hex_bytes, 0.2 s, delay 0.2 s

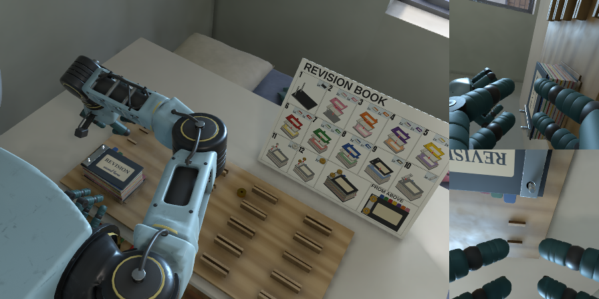R -201 780 710, 13 94 31, -91 -1 42, 21, tips 19 -19 109, 19 19 109, -19 19 109, -19 -19 109. L -212 792 491, 53 10 85, 10 98 -18, 17, tips 19 17 131, 19 -16 131, -19 -16 131, -19 16 131. Base. Camera 897, 7 77 64, 100 -9 0

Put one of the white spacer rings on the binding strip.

6956EE9746D472958DCE2800800800800800800800800800800800800800800800800800800D93800800800800800800800800800800800800800800800
